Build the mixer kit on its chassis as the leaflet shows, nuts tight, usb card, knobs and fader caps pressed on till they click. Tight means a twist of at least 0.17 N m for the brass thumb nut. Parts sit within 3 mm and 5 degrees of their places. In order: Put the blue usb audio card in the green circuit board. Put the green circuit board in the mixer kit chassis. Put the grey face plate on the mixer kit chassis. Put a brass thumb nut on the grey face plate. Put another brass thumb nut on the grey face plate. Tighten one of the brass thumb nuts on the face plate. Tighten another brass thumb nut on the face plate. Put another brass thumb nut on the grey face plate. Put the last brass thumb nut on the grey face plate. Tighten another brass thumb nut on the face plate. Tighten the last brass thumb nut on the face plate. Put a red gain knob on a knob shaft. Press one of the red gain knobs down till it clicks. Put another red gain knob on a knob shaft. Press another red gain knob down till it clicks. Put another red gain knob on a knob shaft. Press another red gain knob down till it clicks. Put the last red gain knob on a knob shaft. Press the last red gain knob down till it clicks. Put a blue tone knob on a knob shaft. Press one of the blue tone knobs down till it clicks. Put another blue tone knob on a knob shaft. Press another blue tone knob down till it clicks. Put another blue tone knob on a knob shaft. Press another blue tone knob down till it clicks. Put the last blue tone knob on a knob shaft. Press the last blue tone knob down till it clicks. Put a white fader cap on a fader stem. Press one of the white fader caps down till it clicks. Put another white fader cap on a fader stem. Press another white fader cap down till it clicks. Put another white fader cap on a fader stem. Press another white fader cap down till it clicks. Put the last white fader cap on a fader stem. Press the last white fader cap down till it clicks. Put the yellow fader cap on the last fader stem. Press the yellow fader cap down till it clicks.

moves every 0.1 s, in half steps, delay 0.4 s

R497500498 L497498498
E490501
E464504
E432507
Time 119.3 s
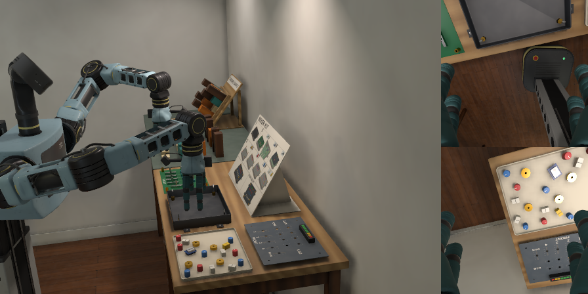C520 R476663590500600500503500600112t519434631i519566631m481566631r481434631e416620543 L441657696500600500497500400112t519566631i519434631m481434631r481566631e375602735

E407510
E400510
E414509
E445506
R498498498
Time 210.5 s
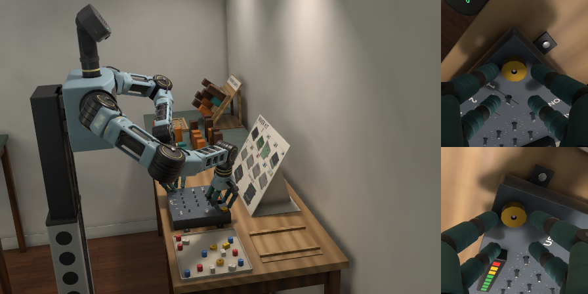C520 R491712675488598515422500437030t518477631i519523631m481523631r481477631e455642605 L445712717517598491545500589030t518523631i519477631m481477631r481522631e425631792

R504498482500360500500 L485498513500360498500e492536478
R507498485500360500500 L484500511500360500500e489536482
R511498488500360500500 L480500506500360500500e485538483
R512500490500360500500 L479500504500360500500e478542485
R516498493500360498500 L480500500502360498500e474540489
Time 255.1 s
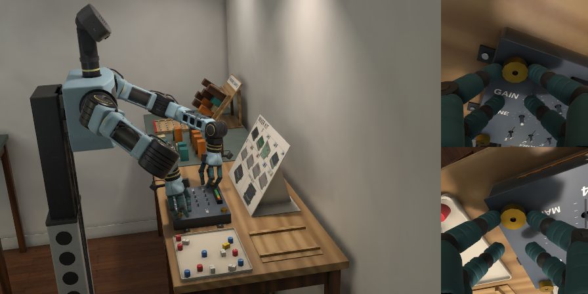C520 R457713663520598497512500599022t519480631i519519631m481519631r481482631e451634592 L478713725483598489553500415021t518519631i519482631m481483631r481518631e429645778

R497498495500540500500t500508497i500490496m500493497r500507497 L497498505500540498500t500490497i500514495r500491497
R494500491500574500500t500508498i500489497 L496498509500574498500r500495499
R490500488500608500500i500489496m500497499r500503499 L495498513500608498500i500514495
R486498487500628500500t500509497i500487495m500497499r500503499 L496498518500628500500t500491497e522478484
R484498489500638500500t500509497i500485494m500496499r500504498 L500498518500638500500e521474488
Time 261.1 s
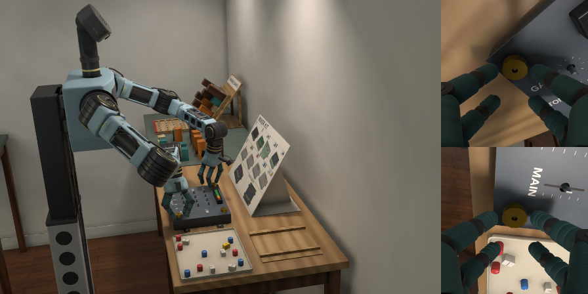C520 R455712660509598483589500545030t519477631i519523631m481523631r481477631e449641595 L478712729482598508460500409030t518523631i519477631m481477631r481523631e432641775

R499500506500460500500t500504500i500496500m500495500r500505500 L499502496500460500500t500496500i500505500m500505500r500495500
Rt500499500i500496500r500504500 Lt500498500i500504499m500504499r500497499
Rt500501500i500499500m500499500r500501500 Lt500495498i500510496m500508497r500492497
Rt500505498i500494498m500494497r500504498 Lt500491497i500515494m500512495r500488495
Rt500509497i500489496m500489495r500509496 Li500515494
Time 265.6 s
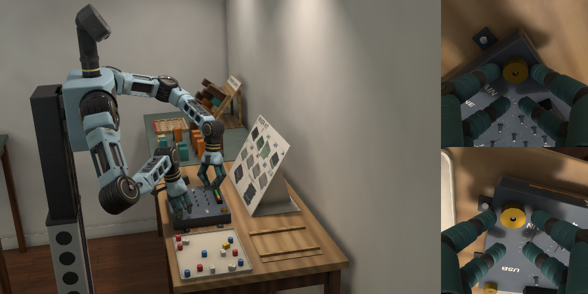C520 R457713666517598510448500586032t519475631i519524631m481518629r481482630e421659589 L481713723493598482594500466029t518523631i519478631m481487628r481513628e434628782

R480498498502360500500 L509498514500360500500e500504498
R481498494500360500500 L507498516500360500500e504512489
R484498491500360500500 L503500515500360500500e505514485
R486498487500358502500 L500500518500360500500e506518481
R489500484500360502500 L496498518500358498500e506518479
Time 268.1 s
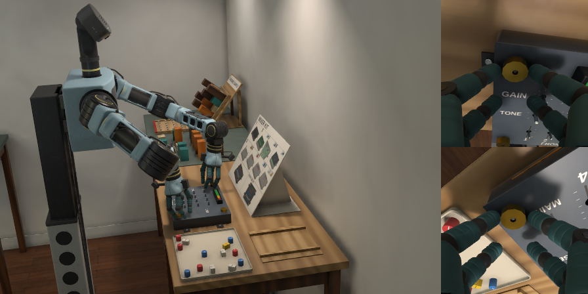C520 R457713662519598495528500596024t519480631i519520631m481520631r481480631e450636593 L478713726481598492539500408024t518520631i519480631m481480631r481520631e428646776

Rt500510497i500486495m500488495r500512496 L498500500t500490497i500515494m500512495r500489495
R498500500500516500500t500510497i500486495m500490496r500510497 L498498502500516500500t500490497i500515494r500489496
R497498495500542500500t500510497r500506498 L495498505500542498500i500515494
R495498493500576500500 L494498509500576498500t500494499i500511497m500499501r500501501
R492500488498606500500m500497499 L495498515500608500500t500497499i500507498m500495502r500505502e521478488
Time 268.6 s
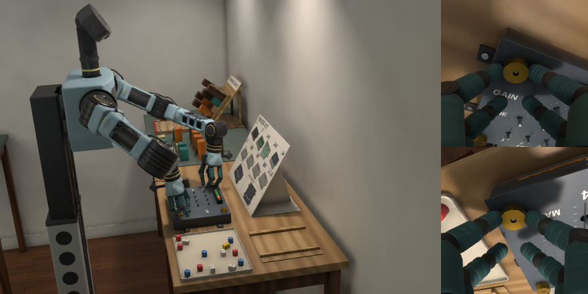C520 R457713663519598498511500599019t519482631i519517631m481512630r481487629e450634592 L478713725483598489554500416021t518520630i519483631m481486630r481515630e427647777

R488500487498628500500 L496498518500628500500t500496499i500509497m500497501r500504501e526474485
R484500489500638500500 L500500518500638500500t500495498i500511496m500499500r500501500e523474488
R481500492500640500500 L505500517500640500500t500493498i500512496m500503499r500498499e518476491
R478500496500640500500 L507498516500640500500t500492498i500513496m500504499r500496499e515478495
R478498500498640500500 L510498512500640500500t500491497i500514495m500505498r500495498e510478500
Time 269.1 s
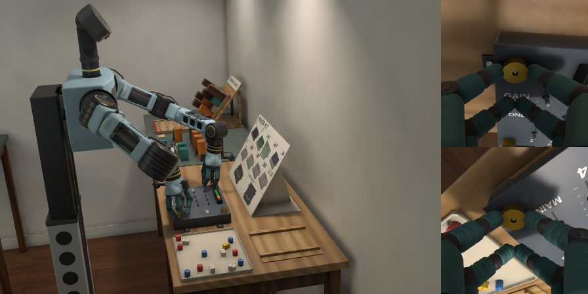C520 R457713661517598490550500587018t519482631i519516631m481506627r481493627e450637594 L478713727481598497516500401020t518519631i519483631m481492628r481509628e429646775

R479500502498640500500 L513498509500640500500i500515494m500504498r500495498e507478505
R480500506498640498500 L515498507500640500500e506478511
R482500511500640498500 L516498503500640500500r500497499e503478515
R483500513500640500500i500484494 L515498499500640500500e502478519
R487500516500640500500 L513498495500640500500e500476520
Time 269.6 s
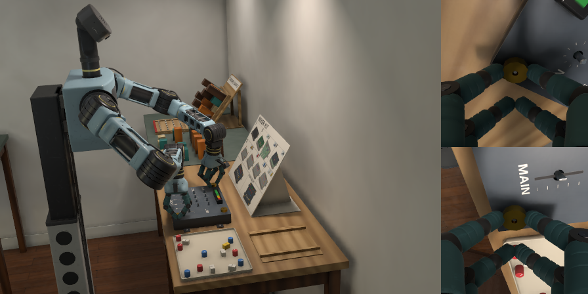C520 R453713659498598481600501494018t519483631i519517631m481506627r481493627e447644596 L480713731489598516419500441019t518518630i519483631m481494628r481508627e433640774

R490500518500640500500 L512500492500640500500e498478522
R494500519500640500500 L508500489500640500500e495478524
R498500520500640500500 L505498487500640500500e495480524
R502500519500638500500 L503498484500640500500e496480522
R505500517500638500500 L499498484500640500500e494482519
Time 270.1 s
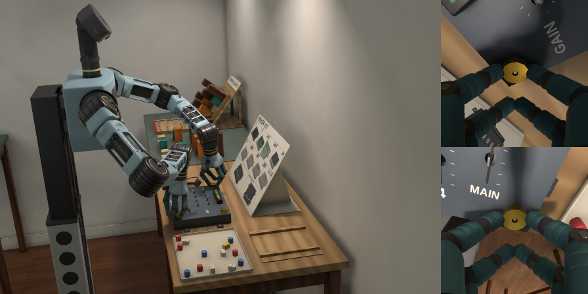C520 R449713662482598492539500408018t519483631i519517631m481506627r481493627e442648593 L484714731509598517412500547019t519518630i519483631m481494627r481507627e434635778

R509500514500640498500 L495500485500640500500e495484515
R512500511500640498500 L491500486500640500500e498486510
R513498509500640498500 L488498487500640500500
R513500505500640500500 L485498491500640500500
R516500501500640500500 L483498494500640500500
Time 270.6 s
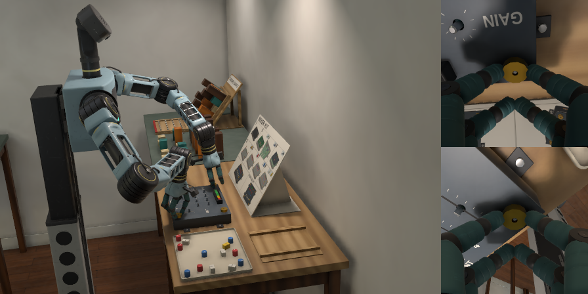C520 R450713666485598513435499424018t519483631i519517631m481506627r481493627e434650587 L487714727520598499503500600019t519518630i519483631m481494627r481507627e433630784

R515500497500640498500 L480498498500640500500
R514498493500640498500 L480500500498640500500e509502484
R510498492500628498500 L481500502498628500500e512500480
R506500491500608498500 L485498505500606500500
R504500493498578498500t500505498i500492497m500498499r500502499 L489498506500578500500t500496499i500507498m500501500r500499500
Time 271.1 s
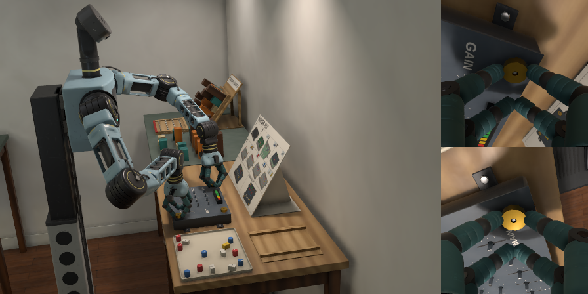C520 R454713667504598519403499525018t519482631i519516631m481506627r481493627e426653585 L484714723508598483591500541019t518518630i519483631m481494627r481507627e432628785

R501498496498552498500t500501500i500501500m500499500r500501500 L493498505500554500500t500499500i500499500m500499500r500499500
R500498500498528500500t500498500i500502500m500502500r500498500 Lt500502500i500498500m500498500r500502500
R500498502500506500500t500496500i500504500m500504500r500496500 L498500502500506500500t500504500i500496500m500496500r500504500
R497498504500480500500t500494500i500505500m500510501r500490501e512488492 L500498500500480500500
R495496507500450498500t500494500m500512502r500489502 L502496498500450498500m500497500r500503500
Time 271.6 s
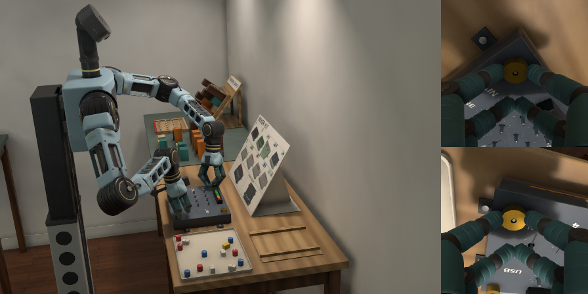C520 R457713665518598508462499593018t519482631i519517631m481506627r481493627e419661590 L480714724490598483588500452019t518519630i519483631m481494627r481507627e435628781

R492496511500418498500t500499500m500511503r500490503 L507496497500418498500t500499500i500498500m500494501r500506501
R489494512500388500500m500508502r500493502 L513494496500388500500t500499500m500491502r500508502
R485494511500370500500r500495502 L515494499500370500500t500500501m500490503r500509503
R484496509500362500500m500503501r500497501 L516496501498362500500i500499500m500492502r500507502
R481498504500360500500 L515498505498360500500t500501500
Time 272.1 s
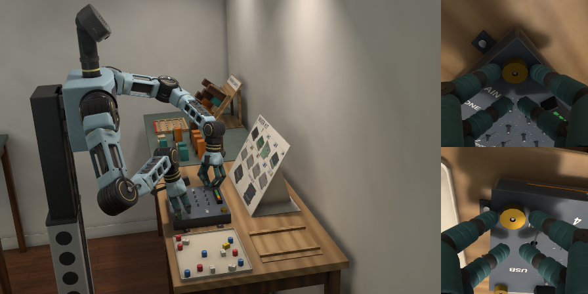C520 R457713665518598508461500592030t519476631i519522631m481514629r481485629e419661590 L480713724491598483588500453027t518523631i519479631m481490627r481511628e434628781

R480498500500360502500r500499500 L512498511498360500500m500497501r500503501
R480498498500360502500 L509498514500360500500m500498501e500504498
R483500494500360502500 L507500516500360500500e504508491
R484500491502360500500 L503500517500360500500e505512485
R486498487502360500500 L500500518500360500500r500501500e506518481
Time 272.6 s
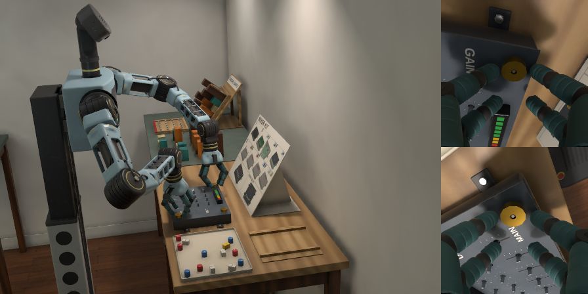C520 R454712668504598519402501518030t519477631i519523631m481523631r481478631e427653585 L484713724509598483588500548029t518523631i519477631m481479630r481521630e432629785

R489498485500360500500 L496500518500358500500e507520477
R491498484500360500500 L493498517500358498500e507522475
R495498483500360500500 L487498514500360498500e507522473
R500498482500360500500 L485498513500360500500e506524473
R505500485498360500500 L482500511500360500500e504524472
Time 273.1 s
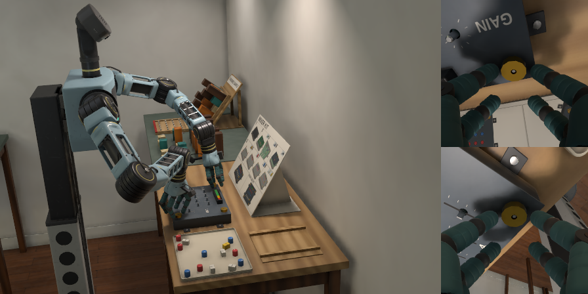C520 R449712666484598512440500420030t519477631i519523631m481523631r481477631e435649587 L486713728519598501496500600029t518523631i519477631m481477631r481523631e432631784

R509500485498360500500 L480500506500360500500e504524472
R511498488500360500500 L479500502502360500500e501524474
R512498490500360500500 L478498498500360500500e498524479
R513498495500360500500 L481498494500360500500e495524485
R515500499498360500500 L482500490500360500500e492524488
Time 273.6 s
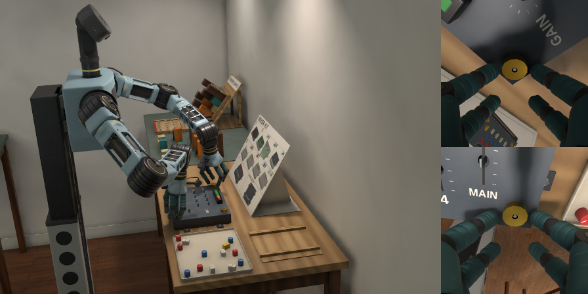C520 R449712662483598491546500411030t519477631i519523631m481523631r481477631e442647593 L484713731508598518408500540029t518523631i519477631m481477631r481523631e433636778

R516498503498360500500 L484500489502360500500e491524492
R517498507498360500500 L486498487502360500500e488522498
R514500511500360500500 L491500484500360500500e483524503
R512502513500360500500 L495502483500360500500e480524506
R507504514500372500500t500505500i500495500m500495500r500505500 L499504484500372500500t500496500i500504500m500505500r500495500e480524508
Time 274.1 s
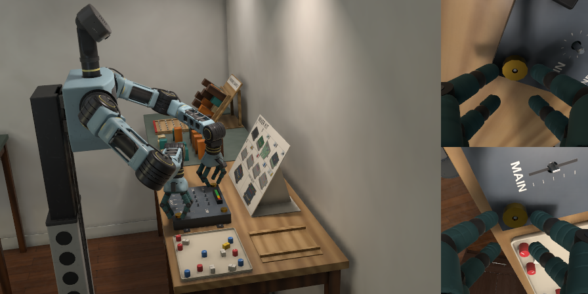C520 R453712659501598481600500502030t519477631i519523631m481523631r481477631e448643595 L479713730487598514424499435029t518523631i519477631m481477631r481523631e432642774

R504504511500392500500 L500504488500394500500e482520509
R500502510500424500500t500505500i500495500m500495500r500505500 L502504492500426500500t500496500i500504500m500505500
Rt499500500i500495500m500495500r500505500 L499502496500460500500t500496500i500504500m500505500r500495500
R500500502500486500500t500502499i500497499m500497499r500503499 Lt500501500i500501500m500504500r500495500
Rt500506498i500492497m500493497r500507497 L498500502t500497499i500504498m500505498r500496498
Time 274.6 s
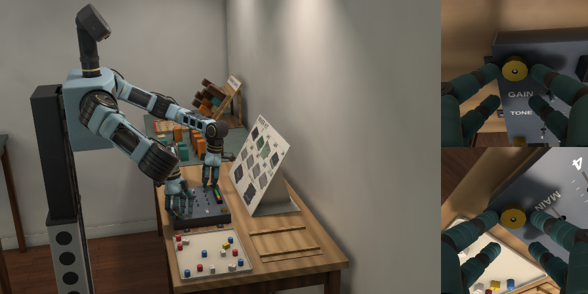C520 R457713662518598492543500590028t519478631i519522631m481522631r481478631e450637593 L478713726481598495523500403028t518522631i519478631m481478631r481523631e429647775

Rt500510497i500487495m500488495r500511495 Lt500494498i500510497m500509497r500492497
Rt500510497i500486495r500511496 Lt500492497i500511496m500509496r500492496
Rt500510497i500485495m500492497r500508497 Lt500491497i500512496m500509496r500491497
R498498502500504500500t500513495i500480492m500491496r500509496 Lt500490497i500513496m500507497r500492497
R498498500500522500500t500523489i500467481m500479487r500521487 Lt500489497i500514495m500506498r500494498
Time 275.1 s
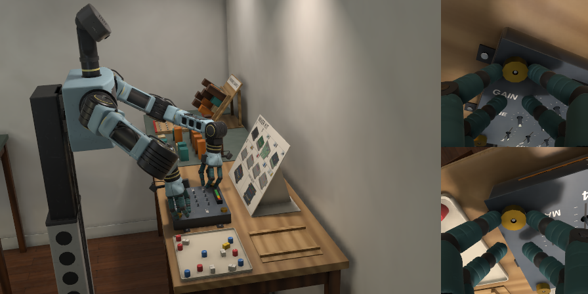C520 R457713663520598498511500599021t519481631i519518631m481515630r481485630e450635592 L478713725483598489554500416021t518519631i519482631m481485631r481515631e427649776

R497498495500548500500t500526486i500462476m500475483r500525483 L498500502500504500500t500488496i500516494m500506497r500494497
R493498493500580500500t500522490i500467482m500480488r500520488 L497500504500522500500i500517493m500507497r500493497
R490498490500606500500t500524488i500464478m500477485r500523485 L495500507500548500500t500487495i500519492m500508496r500492496
R488498489500620500500t500527486i500461474m500474481r500526481 L496500511500582498500i500520492m500509496r500491496
R485498491500624500500t500528485i500459472m500472479r500528479 L495500515500612498500t500486495i500521491m500510495r500490495
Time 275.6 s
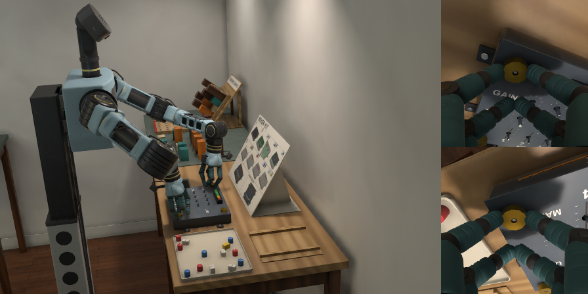C520 R457713663520598497515500599018t519483630i519517631m481505627r481494627e450635592 L478714725483598489554500416018t518518630i519483630m481494627r481507627e427649776

R483498493500624500500 L498500518500630500500t500485494i500522490m500511494r500489494e523476488
R482498496500626500500r500527480 L502500519500636500500i500523490m500512494r500488494e522472492
R480498498500626500500i500460472 L505500517500636500500t500484494i500525489m500513493r500487493e519474496
R481498502500626500500t500527486i500460473m500473480 L509500516500636500500t500483493i500526488m500514492r500486492e515476499
R481498504500624500500 L512500513500636500500i500527487m500515492r500485492e512478502
